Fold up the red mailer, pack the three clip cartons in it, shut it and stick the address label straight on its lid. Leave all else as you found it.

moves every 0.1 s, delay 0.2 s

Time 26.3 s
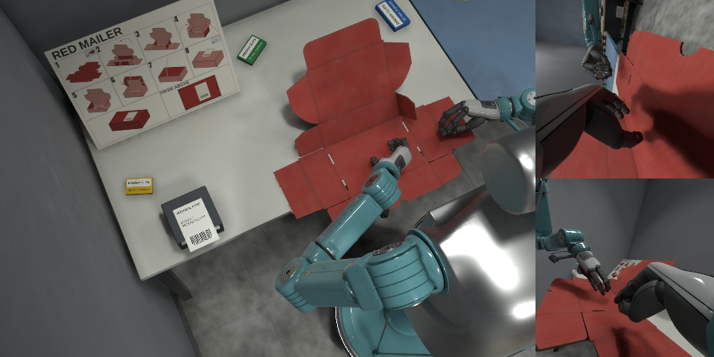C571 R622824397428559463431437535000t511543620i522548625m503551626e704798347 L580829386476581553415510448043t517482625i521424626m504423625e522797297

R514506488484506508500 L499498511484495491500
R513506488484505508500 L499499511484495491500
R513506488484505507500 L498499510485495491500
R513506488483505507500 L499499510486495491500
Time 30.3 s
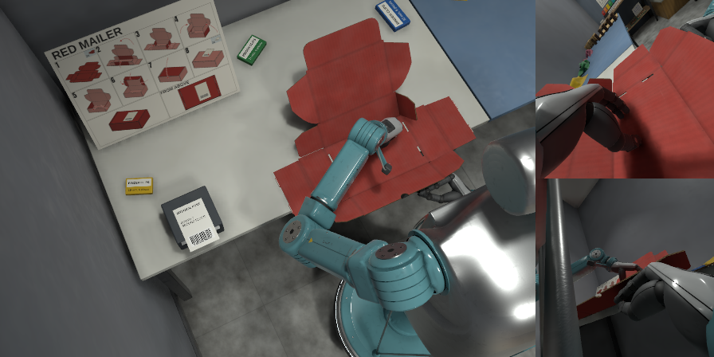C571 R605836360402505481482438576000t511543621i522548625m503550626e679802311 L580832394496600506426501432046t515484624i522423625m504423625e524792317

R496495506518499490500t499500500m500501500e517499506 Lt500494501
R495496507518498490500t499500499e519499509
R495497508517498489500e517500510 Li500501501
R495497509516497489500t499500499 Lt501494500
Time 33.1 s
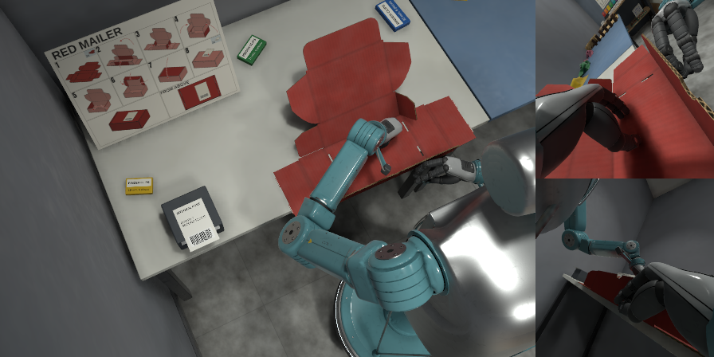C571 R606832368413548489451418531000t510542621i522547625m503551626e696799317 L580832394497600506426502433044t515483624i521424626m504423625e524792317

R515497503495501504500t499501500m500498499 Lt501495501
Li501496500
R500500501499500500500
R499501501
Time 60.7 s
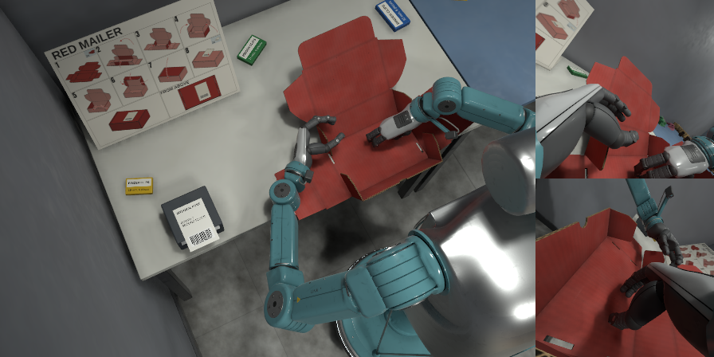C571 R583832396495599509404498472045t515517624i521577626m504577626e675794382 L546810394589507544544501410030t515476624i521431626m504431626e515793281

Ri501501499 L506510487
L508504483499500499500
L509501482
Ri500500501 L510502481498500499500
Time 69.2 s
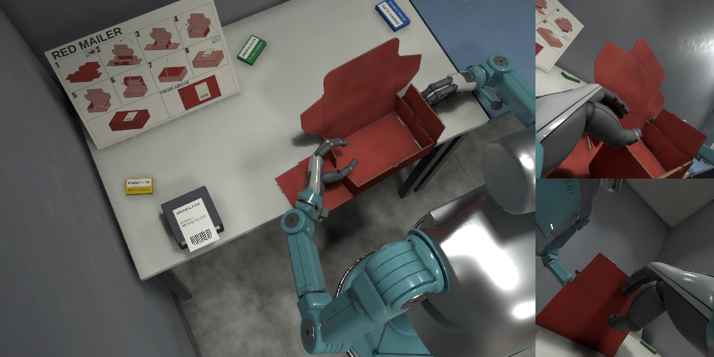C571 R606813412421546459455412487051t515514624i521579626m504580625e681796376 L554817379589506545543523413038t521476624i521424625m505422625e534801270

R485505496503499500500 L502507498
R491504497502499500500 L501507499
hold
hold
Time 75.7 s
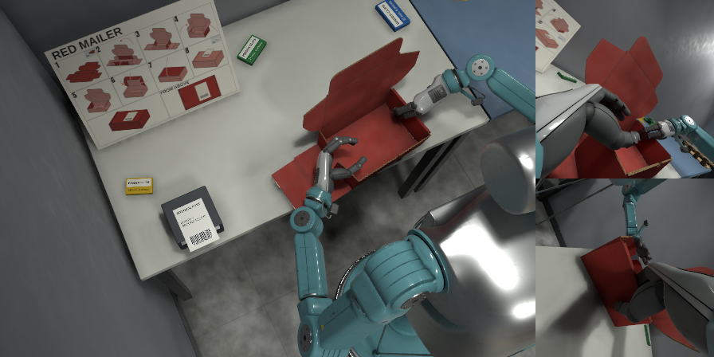C571 R594827415449584518430472434004t517538622i521557624m504557624e687793379 L559810378589506546544519412034t515478624i521429626m504429625e533799266

R500505496521507503500t499506499i499494498m501495498
R500506496521507503500t499504499i500496499m501496498
R500507497516505502500t500503499i500497499
R500511498508502501500t500503499i500498499m500497498
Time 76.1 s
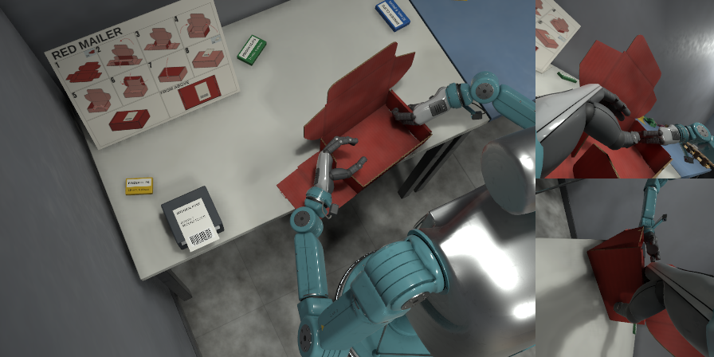C571 R594828414449573546424488436005t516537623i520556624m504557624e693796370 L559810378589506546544520412034t515478624i521429626m504429625e533799266

R500513499503502499500m500498499
R500514499502503497500m499500500
R500515499503504496500i500499500
R500515499504504496500i500498500m500499500
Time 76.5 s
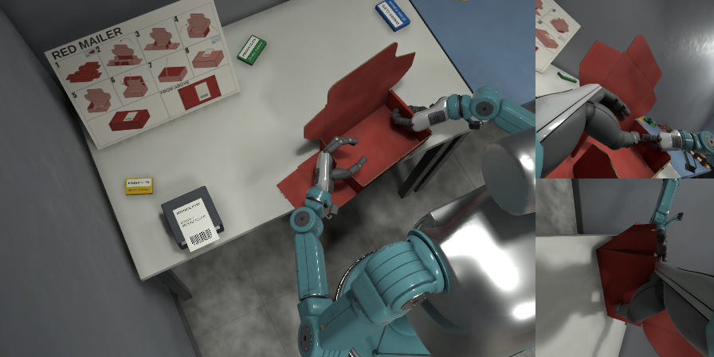C571 R594828414451565559421496439006t515535623i521556624m504557624e695798365 L559810378589506546544520412034t515478624i521429626m504429625e533799266

R500514499504503497500
R500513500
Rm500499500
R501512500503500501500
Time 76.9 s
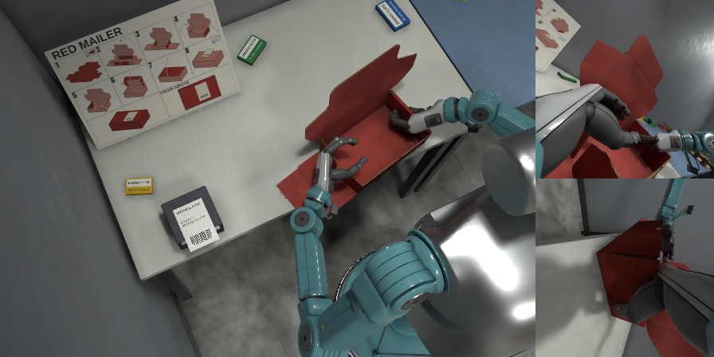C571 R594830414458566562418502443007t514535623i521556624m504557624e692799363 L559810378589506546544520412034t515478624i521429626m504429625e533799266

hold
hold
R499508503502498501500t501502500i500499500 Lt500506500i500494500m500494500
R498503505501497502500t501500500i500499500m501500500 Lt500508500i500492500m500492500
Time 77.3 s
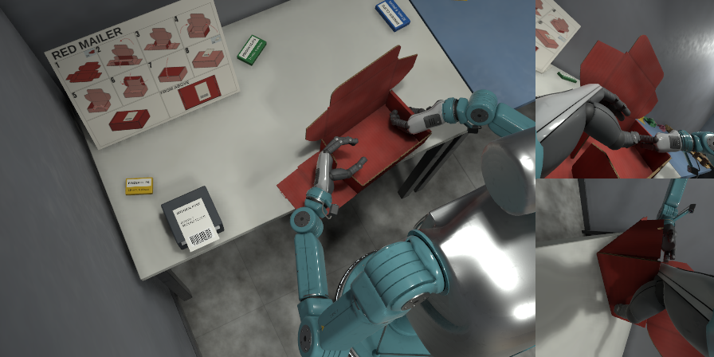C571 R594830414459566563417502444007t514535623i521556625m504557624e692800362 L559810378589506546544520412034t515478624i521429626m504429625e533799266

R497499507501497503500t500499500i500501500m500501500
R496495507500497503500t500499500i500502500m500502500 L498500499
R498488504496497499500t499498500i500503500m499503500 L491500491
R500480500492499495500t500497500i500503500m500504500 L483501481
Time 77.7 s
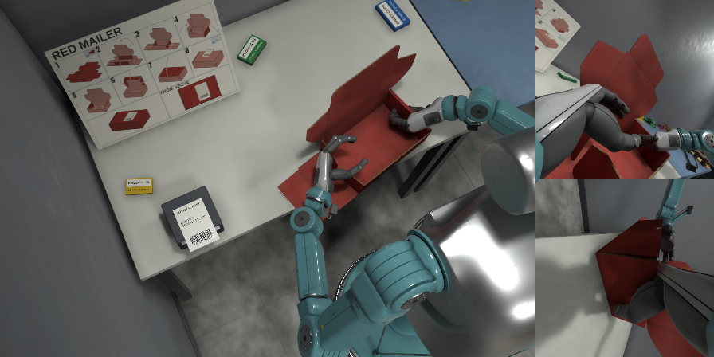C571 R593830415457567561419501441008t514534624i521556625m505557625e692799365 L559810378589506546544519412048t515484624i521422626m504422625e533800266

R502473497489500491500t500491500i500510500m500510500 L476502471499499500500e495488477
R503470496486500489500t501490500i500512500m500512500 L473502466499497501500e496485471
R503468496485500488500i500511501m500510501 L478503466497493504500
R501470494484501488500t501496501 L485504469494489506500
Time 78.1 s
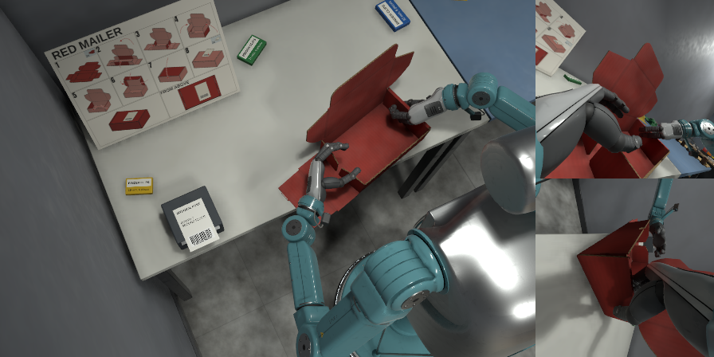C571 R593822415460575552420500439017t514530624i521561625m504562624e690796372 L552810371588506546545519413050t515486624i521421626m504421625e531797260

R495477490483503489500 L491504472492486507500
R488487485483504490500 L493504474492486507500
R483495481484506490500 L494504476493486508500
R480502478484508490500e468502501 L495504476493486508500
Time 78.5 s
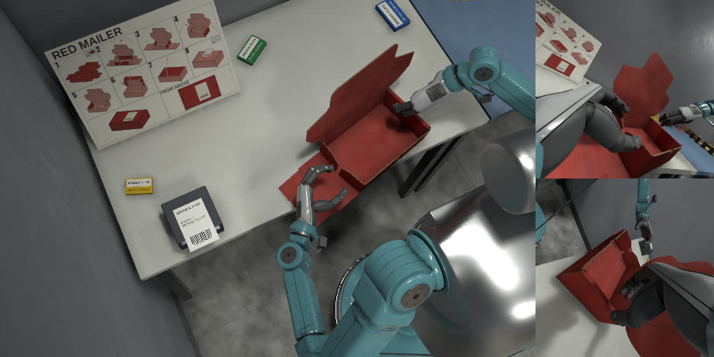C571 R593811412474591534419499441035t515522624i521572626m504572625e682792383 L545812358580517558556516419050t515486624i521421626m504421625e534789244

R479509477484508491500e470505495 L497506475493485506500
R479516478486507493500 L499508475494484504500
R484527484491505496500t500499500 L503513475496483500500
R490537490496502498500 L508517476499484496500
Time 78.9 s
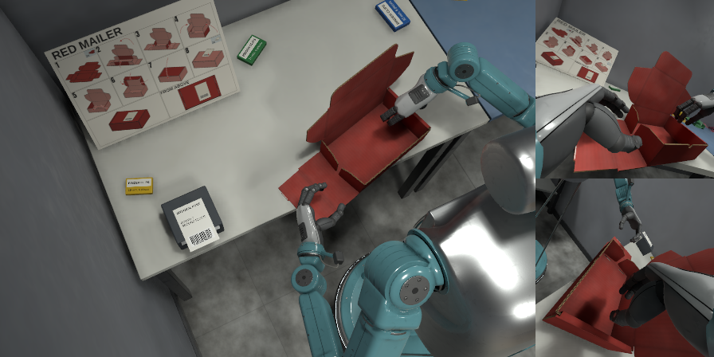C571 R586811402490599512413497450035t515522625i521572626m504572625e669792384 L542815348564532570570515430050t515486624i521421626m504421625e544781232

R494538494 L511519477501484494500
R495532495 L511518479501485493500
R497523498 L511517481501486492500e551493512
R499517499 L510516483501487493500e539492511
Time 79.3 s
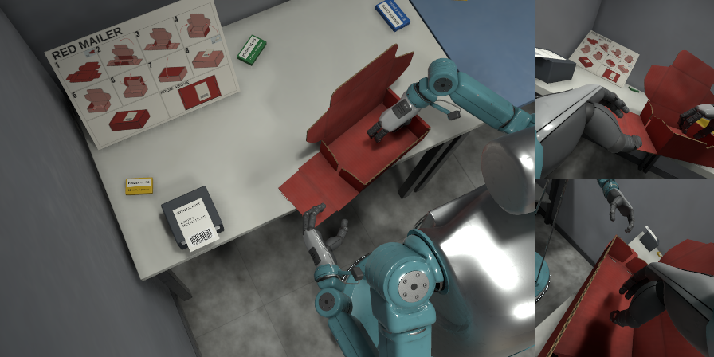C571 R581825396495600504411497454036t515521625i521572626m504572625e665795380 L543821338546532583585510449050t515486624i521421626m504421625e572778229

R500512500 L508513486501489495500e528493509
R500510500 L506511488501492496500e518495506
R500511500t500501500 L503507494500496497500
L501503499
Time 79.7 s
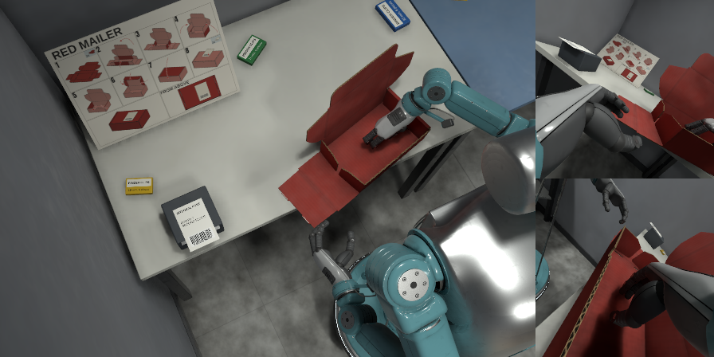C571 R580832396494600504411497454037t515521625i521572626m504572625e665796378 L547827331532527591594502466050t515486624i521421626m504421625e590775234

Rt500502500 L500500501
L500500501500500500500
hold
Rt500503500
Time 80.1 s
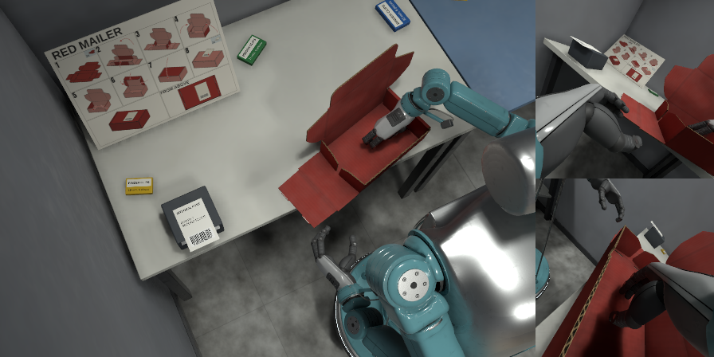C571 R580832396495600505411498454037t515520624i521572626m504572625e665796378 L548829329529526592595500470050t515486624i521421626m504421625e592775235

L499502501
L501510501500499500500e499505504
Ri501501499 L502520502500498500500e499510508
Rt499504500 L503529503500497500500e497515511
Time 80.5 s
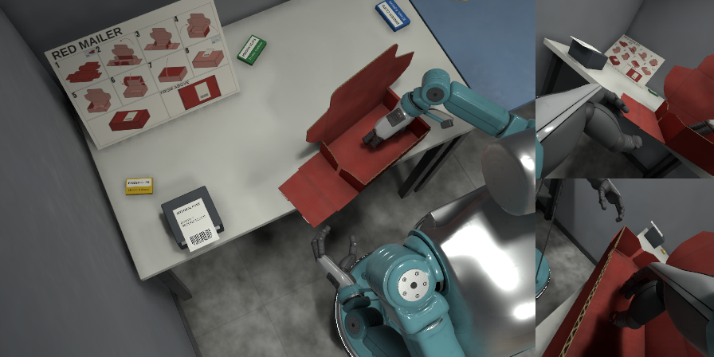C571 R580832396495600505411498454037t515520624i521572626m504572625e665796378 L548829329529526592595500470050t515486624i521421626m504421625e592775235

L502533506500497500500e494518513
L495527512e486519510
Rt499504500i499500501 L487517518499499500500e479518507
L483509520e479515505
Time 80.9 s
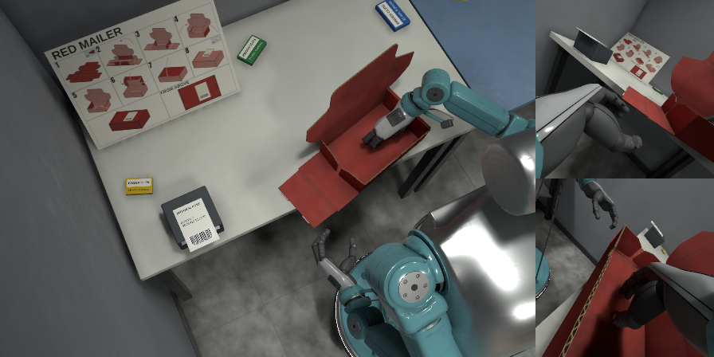C571 R580832396495600505411498454037t515520624i522573625m504572625e665796378 L549840330526526593596500473050t515486624i521421626m504421625e591781239

Rt499504500 L485502518e484511504
L490490509
Rt499505500 L494477502
Ri500499500 L497467499501503501500e501486485
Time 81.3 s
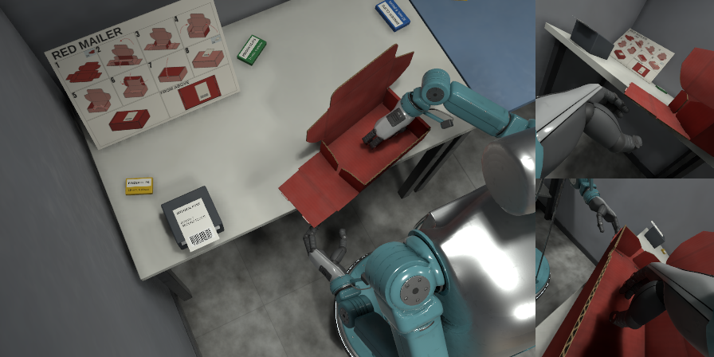C571 R580832396495600505411498454037t515520624i521573626m504572625e665796378 L543845338525526593597500474050t515486624i521421626m504421625e583787242

L498464500501507503500e496487484
Rt499505500 L498468503502510507500
L498474505504513510500
Rt499506500 L499479507505515511500
